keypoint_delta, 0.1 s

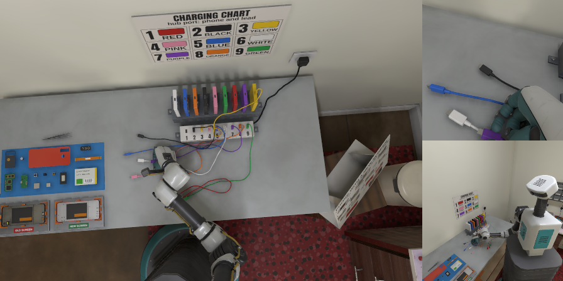R -239 1273 132, -46 87 -17, -9 14 98, 2, tips 18 34 106, 18 59 107, 7 43 72, -10 40 63, -21 39 58. Base. Camera 2091, -1 99 17, 100 1 0

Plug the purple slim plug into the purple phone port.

R501501499499502508500500499t500502499i500498500m500500497r500501498l500501498 B500500500
